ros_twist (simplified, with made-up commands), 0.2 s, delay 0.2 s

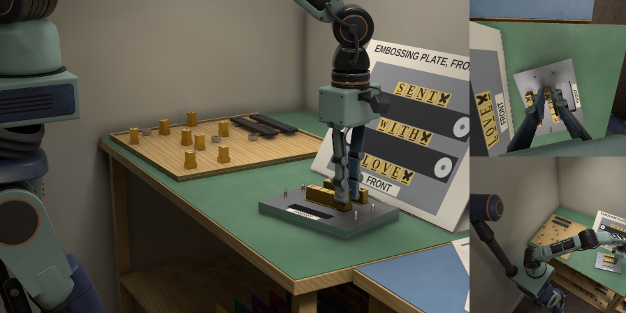R 466 -427 59, 0 0 -100, -96 -28 0, 15. Base. Camera -292 -1476 498, 44 85 -28, 89 -46 -2

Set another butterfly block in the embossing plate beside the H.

twist: {linear: {x: -0.001, y: 0.000, z: -0.020}, angular: {x: 0.00, y: 0.00, z: 0.00}}
gripper: {position: 0.000}
cmd_vel: {linear: {x: 0.000, y: 0.000}, angular: {z: 0.00}}
